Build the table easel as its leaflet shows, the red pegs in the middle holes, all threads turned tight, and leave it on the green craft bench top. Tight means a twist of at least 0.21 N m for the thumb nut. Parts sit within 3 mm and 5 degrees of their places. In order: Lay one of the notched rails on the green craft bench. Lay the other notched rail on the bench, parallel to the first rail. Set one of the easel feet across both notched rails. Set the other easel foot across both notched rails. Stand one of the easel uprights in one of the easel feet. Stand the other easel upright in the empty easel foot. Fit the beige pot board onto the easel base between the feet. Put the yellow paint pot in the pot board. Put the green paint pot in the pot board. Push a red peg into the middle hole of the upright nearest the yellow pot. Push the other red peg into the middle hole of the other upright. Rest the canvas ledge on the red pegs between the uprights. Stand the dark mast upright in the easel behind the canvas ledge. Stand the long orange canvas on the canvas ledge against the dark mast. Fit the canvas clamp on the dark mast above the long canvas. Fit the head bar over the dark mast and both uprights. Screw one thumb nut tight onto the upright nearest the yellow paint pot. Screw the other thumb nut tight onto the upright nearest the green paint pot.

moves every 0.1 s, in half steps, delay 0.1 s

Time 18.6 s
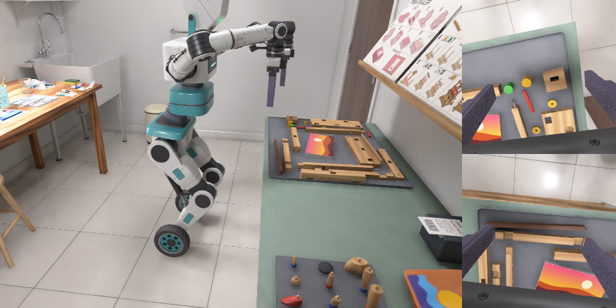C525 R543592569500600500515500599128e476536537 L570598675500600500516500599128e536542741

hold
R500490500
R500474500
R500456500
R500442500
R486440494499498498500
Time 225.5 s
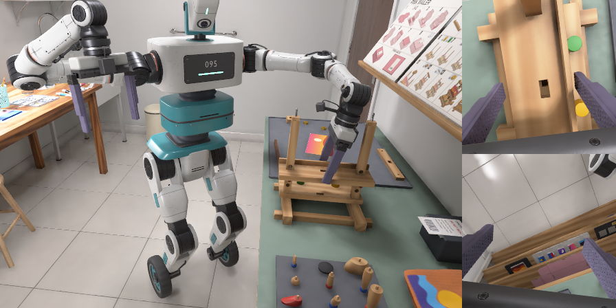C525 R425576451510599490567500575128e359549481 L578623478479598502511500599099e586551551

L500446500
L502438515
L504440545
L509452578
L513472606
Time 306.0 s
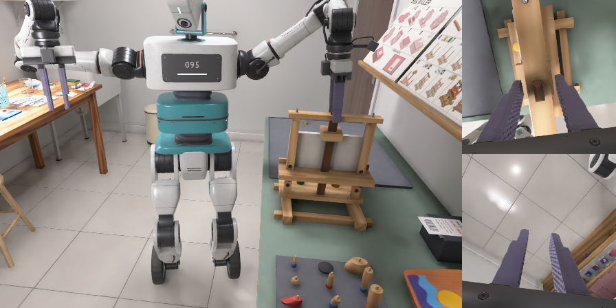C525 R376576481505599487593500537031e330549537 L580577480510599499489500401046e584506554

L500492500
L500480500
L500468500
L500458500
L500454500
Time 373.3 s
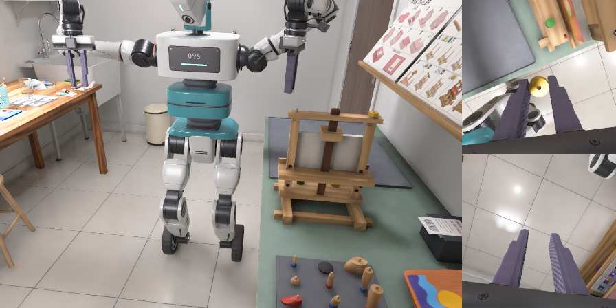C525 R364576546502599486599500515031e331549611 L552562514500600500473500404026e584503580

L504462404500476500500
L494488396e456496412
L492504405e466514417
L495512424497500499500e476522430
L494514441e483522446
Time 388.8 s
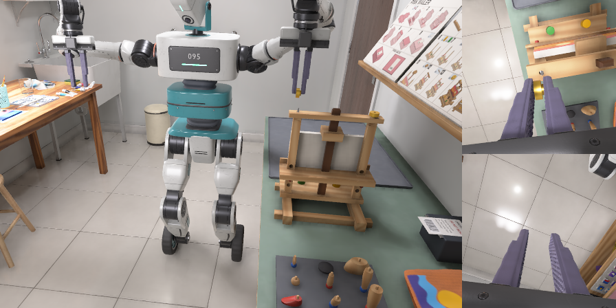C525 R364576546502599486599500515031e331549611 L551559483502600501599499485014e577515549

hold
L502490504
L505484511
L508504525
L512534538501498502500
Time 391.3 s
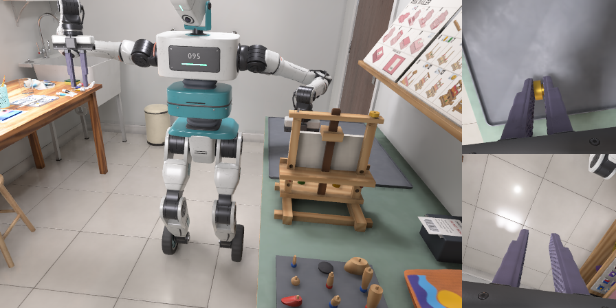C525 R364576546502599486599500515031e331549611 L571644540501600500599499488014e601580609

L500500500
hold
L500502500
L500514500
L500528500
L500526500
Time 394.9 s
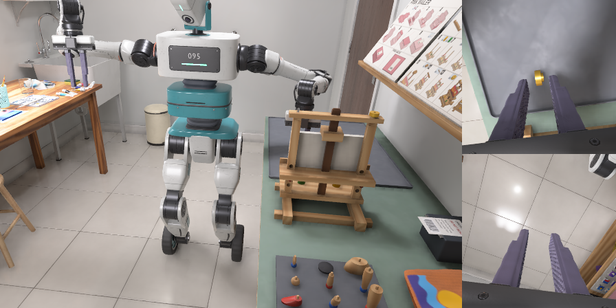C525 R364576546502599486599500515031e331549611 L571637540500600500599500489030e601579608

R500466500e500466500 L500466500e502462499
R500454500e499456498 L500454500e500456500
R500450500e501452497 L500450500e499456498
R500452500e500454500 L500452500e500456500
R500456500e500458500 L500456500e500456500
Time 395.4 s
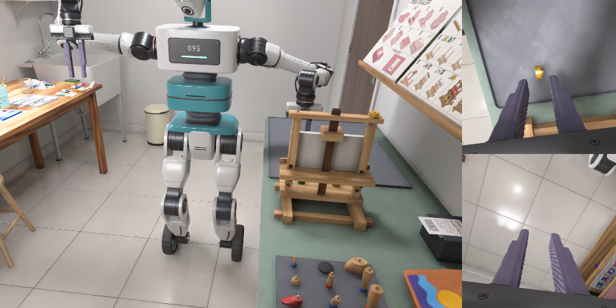C525 R364566546502599487599500515031e331540610 L571628540500600500599500489030e601570608

R500468500e499462503 L500468500e501456502
R500484500e500478504 L500484500e501470502
hold
hold
hold
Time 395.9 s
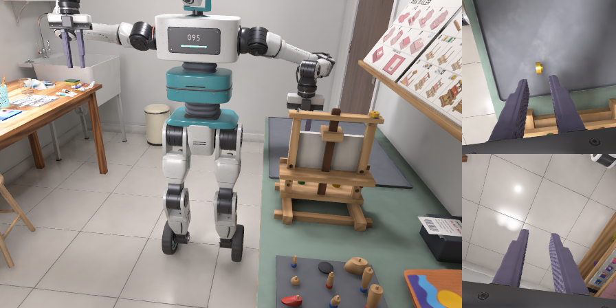C525 R364559546502599486599500515031e331532611 L571621540500600500599500489030e601562608

hold
hold
B500500505
B500500518
B500500533
R501500497 L501500502 B500500547
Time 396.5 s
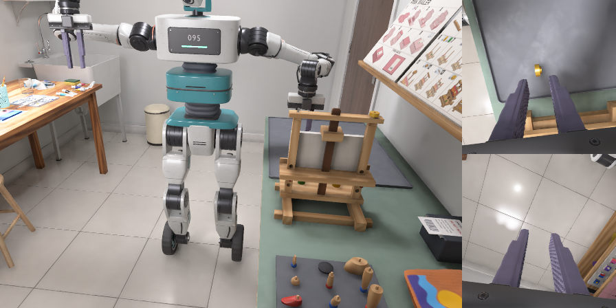C525 R365559544502599486599500517031e331532607 L572620542500600500600500491030e601562611

B500500557
R502500499 L501500502 B500500565
B500500568
B500500568
B500500564
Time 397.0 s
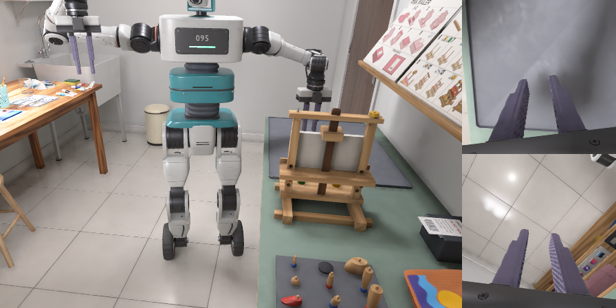C525 R384559522505599487592500539031e336532577 L586620567500600500599500514030e598562641

B500500556
B500500544
B500500531
L500500498 B500500516
R498500500
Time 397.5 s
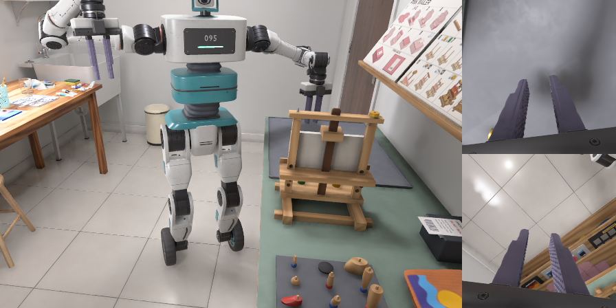C525 R404559507507599489583500556031e347532550 L593620591500600500594500533030e590562666

hold
hold
hold
L500500498500498500507
L494502488494494498500
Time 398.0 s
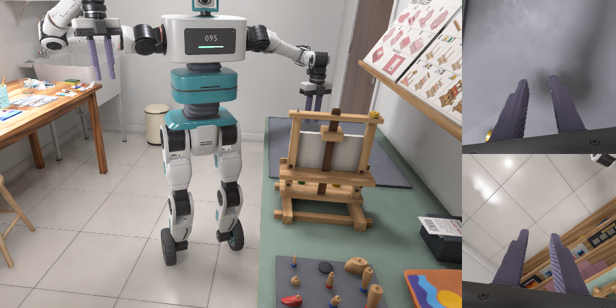C525 R404559507507599488583500556031e346532551 L593620591500600500594500533030e591562666

L487506473488486496515
L480508457482476491500
L474510441477468487516
L471512431473462485500
L469512427473460483505
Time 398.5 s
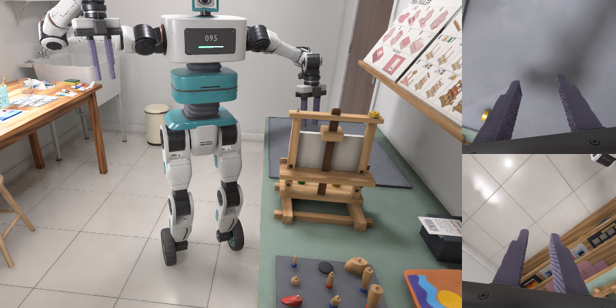C525 R404559507507599488583500556031e346532551 L589622582508599488587499549051e591563664

L476510441479468485500e546458444
L484508459486478489500e544452444
L489506472490484494500e534458447
L499502484494490496500
hold
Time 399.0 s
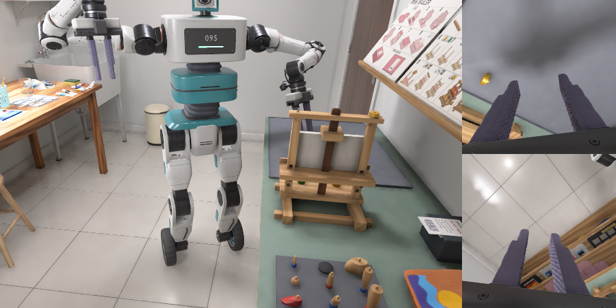C525 R404559507507599488583500556031e346532551 L583625568526593475570499572056e602552649

hold
hold
hold
L496504492498494498500e500520488
L493504482494488494500e497546474
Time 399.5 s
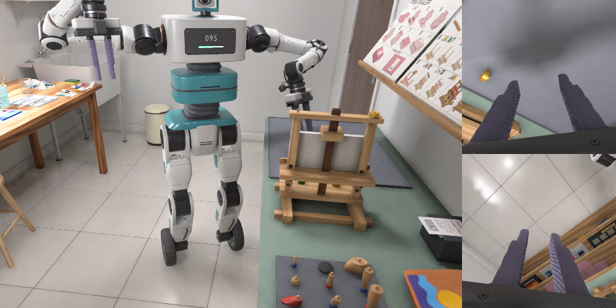C525 R404559507507599488583500556031e346532551 L583625567526593475569500572056e602552649

L489504470492484492500e481592465
L483506463492478490500e468622451
L480508455491472486500e459622426
L478506449489470484500e460598408
L480506459491474486500e471560417
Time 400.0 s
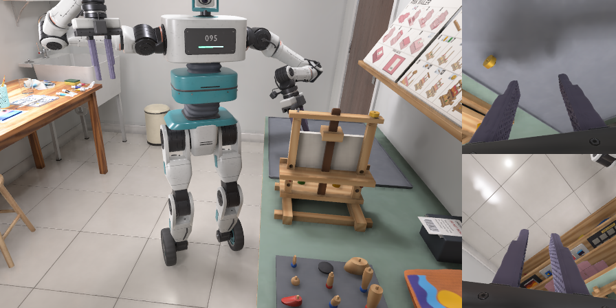C525 R404559507507599488583500556031e346532551 L580627559539589475555499584056e596577636

L485504471494482490500e485526435
L489504478496486492500e496504442
L489504478496486492500e507488436
L481504473496488494500e519462421
L485504475496488494500e528434407
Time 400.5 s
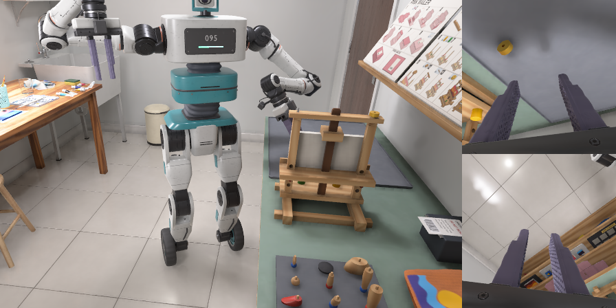C525 R404559507507599488583500556031e346532551 L575628549554582479537500593056e594582611

L491506478498482490500e520420391
L491506476498478490500e499424386
L489504472496478488500e480436391
L487510471496478488500e468458407
L487520471498480488500e457482422
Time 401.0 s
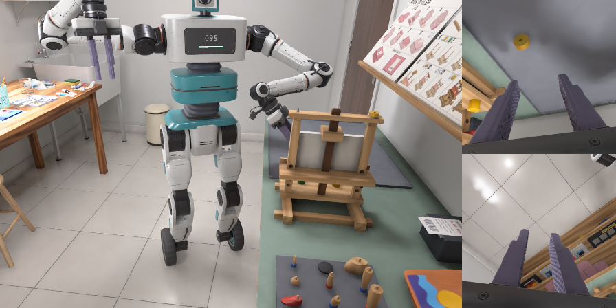C525 R404559507507599488583500556031e346532551 L572629542564575486521500598056e594566587

L489528478498486492500e462494446
L492528490e477492469
L498520498500498500500e493490486
L500510500
hold
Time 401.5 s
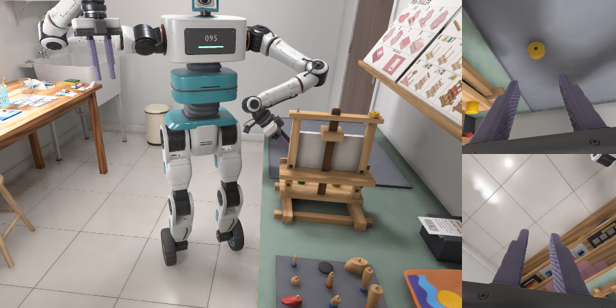C525 R404559507507599488583500556031e346532551 L570635538571570493510500600056e586563573

hold
hold
L498518502e496500496
L498538504500502500500e490496488
L500544504e487494483
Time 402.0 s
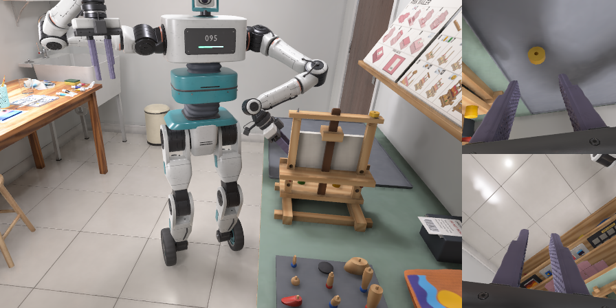C525 R404559507507599488583500556031e346532551 L570639538570571493510500599056e586563573

L500542502e487496483
L498538500e485498483
L500534500e485496483
L500528500e490498490
L500520500
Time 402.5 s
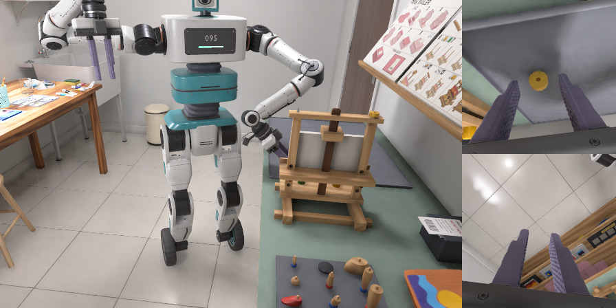C525 R404559507507599488583500556031e346532551 L570649538571570492511500599056e581562568

L500510500
hold
L500500500
L500500500500500500460
L500500500500500500460
L500500500500500500460
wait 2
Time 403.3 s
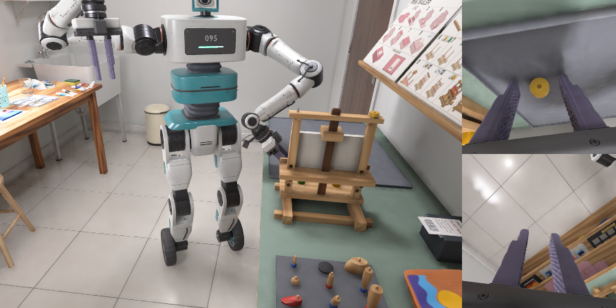C525 R404559507507599488583500556031e346532551 L569651538570571492511500599053e580563568

L500500500500500500460
L500500500500500500490
L500500500500500500490
L500500500500500500490
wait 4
L500484500
L500468500500500502500
L500454500500498504500
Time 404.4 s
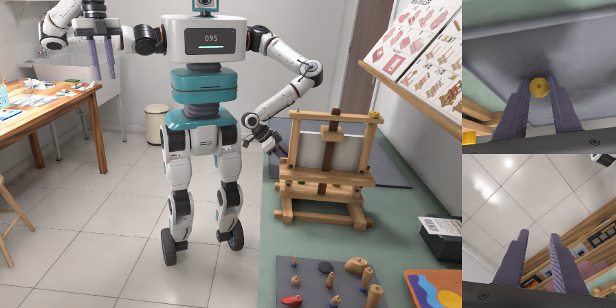C525 R404559507507599488583500556031e346532551 L569649538570571492511500599026e582561568

L498444500502494508500
L496434498501486518500
L494426494501480530500
L492420492500474540500
L488416490498470544500
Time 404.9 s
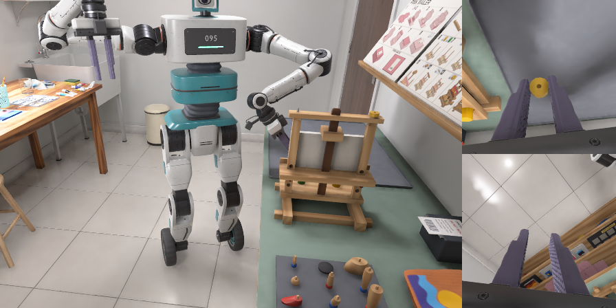C525 R404559507507599488583500556031e346532551 L569634538559580499502501600026e589551573

L488412488496468546500
L489410486492468548500
L489408484488468548500
L487408481486470545500
L487408479484470545500
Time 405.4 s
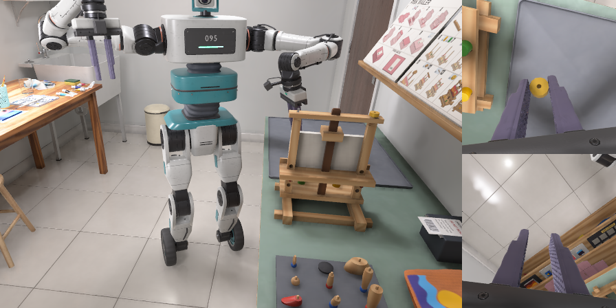C525 R404559507508599488583500556031e346532551 L565609534517598504472501596026e601539589

L489406480482468545500
L491404478478468543500
L491402476476468541500
L491402476472468539500
L493400474470470539500e509490562
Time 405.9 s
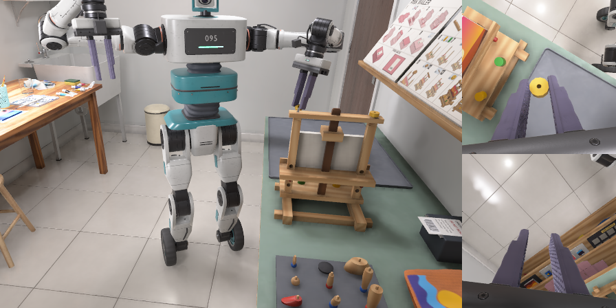C525 R404559507508599488583500556031e346532551 L562579527474595481441500581026e607535609

L493400470468470537500e507492562
L496402462467470533500
L493422434471474525500
L490448406479482519500
L486480393490492510500
